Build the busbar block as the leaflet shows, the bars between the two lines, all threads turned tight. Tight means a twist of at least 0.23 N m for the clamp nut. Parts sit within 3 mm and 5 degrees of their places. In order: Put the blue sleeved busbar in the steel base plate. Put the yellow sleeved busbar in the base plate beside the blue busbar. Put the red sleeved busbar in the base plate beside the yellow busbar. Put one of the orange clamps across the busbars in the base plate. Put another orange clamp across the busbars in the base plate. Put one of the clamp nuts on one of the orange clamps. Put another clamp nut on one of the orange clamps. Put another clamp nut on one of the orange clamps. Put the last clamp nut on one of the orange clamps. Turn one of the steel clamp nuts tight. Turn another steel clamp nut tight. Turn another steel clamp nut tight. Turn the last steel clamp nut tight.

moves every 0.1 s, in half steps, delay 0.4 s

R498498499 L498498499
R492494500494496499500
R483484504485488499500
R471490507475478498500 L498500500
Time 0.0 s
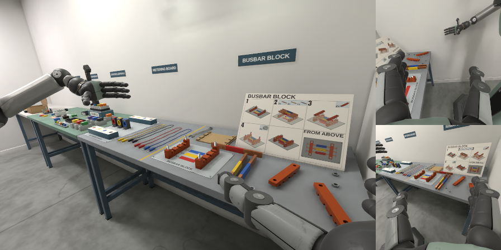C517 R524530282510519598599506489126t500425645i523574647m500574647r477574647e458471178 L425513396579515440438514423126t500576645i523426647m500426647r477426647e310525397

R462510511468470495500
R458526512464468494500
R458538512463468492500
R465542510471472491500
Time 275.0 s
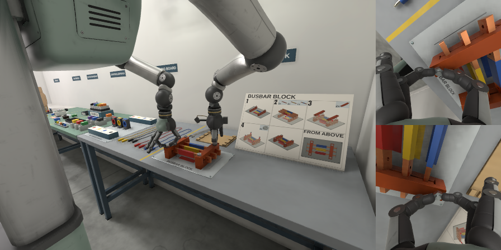C517 R524582431502600504530496595011t500485629i523590639m500513631r477590639e547489362 L467582431496600499597504524011t500516628i523410639m500487630r477410639e417475468

R500500498500524500500 L498502499500524500500i500506503
R500500498500516500500 L498502499500516500500
R500500498500512500500t500523481i500497501r500498501 L498500499500512500500
R500500498500512500500 L498502499500512500500
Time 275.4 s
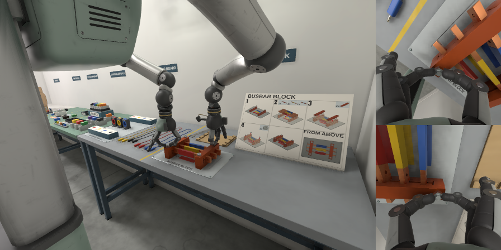C517 R524582431503600504552495585011t500485629i523583643m500513631r477583643e547490362 L468582431496600500600504501011t500516629i523417643m500487631r477413641e419473468

R500500498500512500500 L498502499500514500500
R500500498500512500500 L498500499500512500500
R500500498500512500500 L498500499500512502500
R500500498502512500500 L498502499500512502500
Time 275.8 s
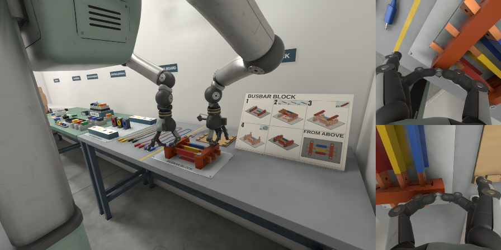C517 R524582431503600503560496580011t500485629i523579645m500513631r477580644e546491362 L468582431496600500600504491011t500516629i523421645m500487631r477413641e420472468

R501500498502512500500 L498502499500512500500
R500498498500500500500 L500498498500500500500
hold
R500498498500498500500
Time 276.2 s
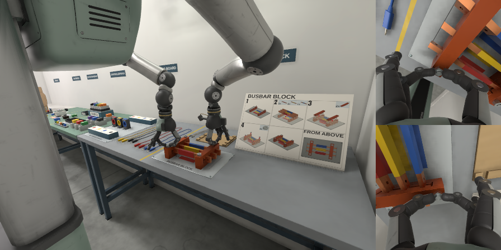C517 R524582431503600503566495575011t500485629i523579645m500513631r477580644e546492362 L468582431496600501598505483011t500516629i523421645m500487631r477413641e421472468

hold
hold
R500500498500506500500
R500500498500514500500
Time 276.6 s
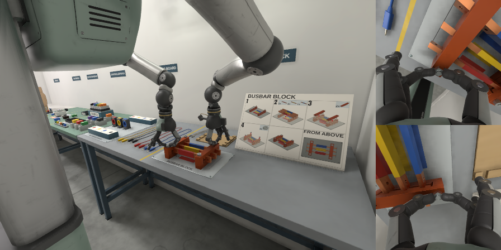C517 R524582431503600503566496575010t500485629i523579645m500513631r477580645e546492362 L468582431495600500599505484011t500516629i523421645m500487631r477413641e420472468

R499500496500522500500
R499500496500528500500
R500498498500498500500 L500498498500500500500
hold
hold
